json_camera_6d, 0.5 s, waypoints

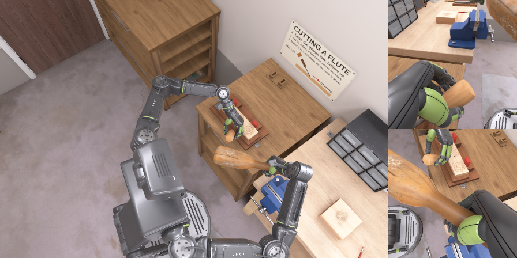R 307 192 1219, -39 60 70, 11 -72 68, 0, tips 15 50 120, 21 55 125, 5 41 118, -11 43 119, -28 49 109. L 187 29 1416, -21 82 54, -90 -37 22, 32, tips 15 -22 124, 22 -70 125, 5 -69 125, -12 -64 121, -27 -66 109. Base. Camera 2278, -2 -42 -91
{"right": {"position": [0.307, 0.192, 1.219], "rotation": [-0.913, -0.344, -0.218, 0.109, -0.723, 0.682], "gripper": 0.000, "thumb": [0.015, 0.050, 0.120], "index": [0.021, 0.055, 0.125], "middle": [0.005, 0.041, 0.118], "ring": [-0.011, 0.043, 0.119], "little": [-0.028, 0.049, 0.109]}, "left": {"position": [0.187, 0.029, 1.416], "rotation": [-0.378, 0.442, -0.814, -0.902, -0.374, 0.216], "gripper": 0.032, "thumb": [0.015, -0.022, 0.124], "index": [0.022, -0.070, 0.125], "middle": [0.005, -0.069, 0.125], "ring": [-0.012, -0.064, 0.121], "little": [-0.027, -0.066, 0.109]}, "base": [0.000, 0.000, 0.000]}

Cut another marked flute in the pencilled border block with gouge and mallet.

{"right": {"position": [0.306, 0.194, 1.214], "rotation": [-0.905, -0.350, -0.240, 0.103, -0.730, 0.676], "gripper": 0.000, "thumb": [0.020, 0.080, 0.101], "index": [0.019, 0.024, 0.107], "middle": [0.005, 0.040, 0.118], "ring": [-0.011, 0.043, 0.119], "little": [-0.027, 0.049, 0.109]}, "left": {"position": [0.186, 0.032, 1.413], "rotation": [-0.378, 0.443, -0.813, -0.902, -0.375, 0.215], "gripper": 0.017, "thumb": [0.019, -0.059, 0.110], "index": [0.020, -0.048, 0.118], "middle": [0.005, -0.061, 0.123], "ring": [-0.012, -0.059, 0.120], "little": [-0.027, -0.066, 0.109]}, "base": [0.000, 0.000, 0.000]}
